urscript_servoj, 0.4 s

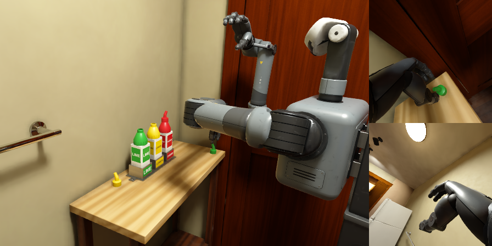R joints 58 8 11 127 93 -68 11, 369 18 572, -19 93 -32, 6 33 94, 68, tips 17 4 124, 27 89 125, 6 89 125, -16 89 121. L joints 88 17 -80 74 92 -45 -3, 577 -210 77, 0 1 -100, -26 97 1, 43, tips 16 -17 124, 26 -76 125, 6 -77 124, -15 -76 121. Torso joints 611. Base. Camera -114 829 521, 63 -73 -28, -75 -66 4
servoj([1.0085, 0.1396, 0.1872, 2.2161, 1.6303, -1.1920, 0.1883]) # right
rq_move(73) # right
set_thumb([0.017, 0.004, 0.124]) # right
set_index([0.027, 0.089, 0.125]) # right
set_middle([0.006, 0.089, 0.125]) # right
set_ring([-0.016, 0.089, 0.121]) # right
servoj([1.5357, 0.3002, -1.4036, 1.2837, 1.5992, -0.7934, -0.0442]) # left
rq_move(141) # left
set_thumb([0.016, -0.017, 0.124]) # left
set_index([0.026, -0.076, 0.125]) # left
set_middle([0.006, -0.077, 0.124]) # left
set_ring([-0.015, -0.076, 0.121]) # left
set_torso([0.611])
set_base([0.000, 0.000, 0.0000])

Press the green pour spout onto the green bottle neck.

rq_move(72) # right
set_index([0.028, 0.088, 0.125]) # right
set_ring([-0.017, 0.089, 0.121]) # right
servoj([1.5247, 0.2936, -1.4087, 1.2762, 1.5917, -0.7839, -0.0482]) # left
set_base([0.000, 0.000, 0.0002])
